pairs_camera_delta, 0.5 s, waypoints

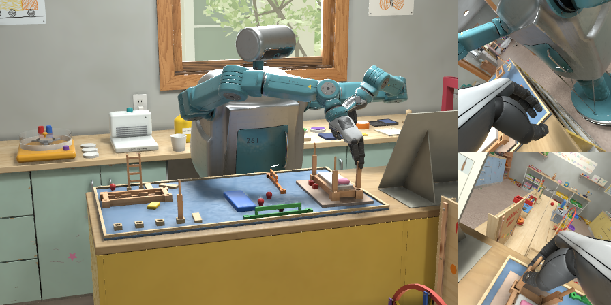R 370 29 1822, 26 92 30, 17 26 -95, 1, tips 15 36 125, 16 58 126, 6 45 63. L 393 -59 2194, 1 97 24, 99 -5 16, 22, tips 15 -28 124, 23 -65 125, 6 -65 125. Base. Camera 591, -1 -97 -24

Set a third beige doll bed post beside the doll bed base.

R: position x=-1 y=+12 z=+6 rotation rx=-2.1 ry=-0.3 rz=-0.9 grip=-1 thumb thumb_x=+2 thumb_y=+11 thumb_z=-3 index index_x=+2 index_y=-12 index_z=-4 middle middle_x=+0 middle_y=+0 middle_z=+0 | L: position x=+0 y=+0 z=+0 grip=+1 thumb thumb_x=+0 thumb_y=+0 thumb_z=+0 index index_x=+0 index_y=+1 index_z=+1 middle middle_x=+0 middle_y=+0 middle_z=+0 | base forward=+0 left=+0 turn_left=+0.0
